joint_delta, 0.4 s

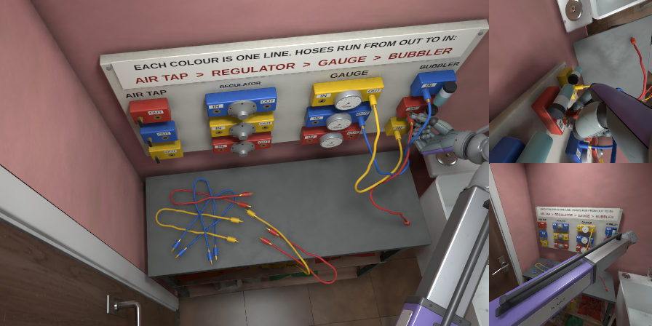R joints 43 98 226 49 -80 110, 741 -405 348, 90 44 -2, -2 0 -100, 0, tips 12 49 119, 14 72 123, 6 33 71, -8 29 64, -17 31 56. Torso joints 686. Base. Camera 328 128 1277, 38 -9 -92, -24 -97 0

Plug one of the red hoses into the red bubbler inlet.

R496498505507516498501t508527482i508454482m500499499r500500499l501500501 B500500500
